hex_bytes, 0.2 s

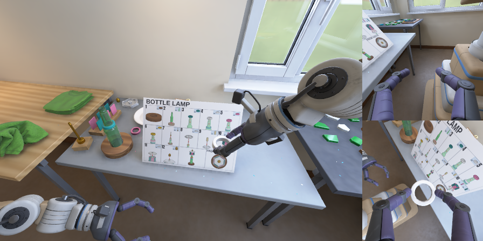R 115 290 251, -39 85 35, 67 0 75, 48, tips 0 -32 146, 0 33 146. L -101 508 125, 94 34 0, -1 0 -100, 55, tips 0 36 146, 0 -36 147. Base. Head 10 40. Camera 585, 0 64 76, 100 0 0

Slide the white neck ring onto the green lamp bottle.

800800800800800800BC48008008008008008008008008008008008008FE800800800800800800800800800800800
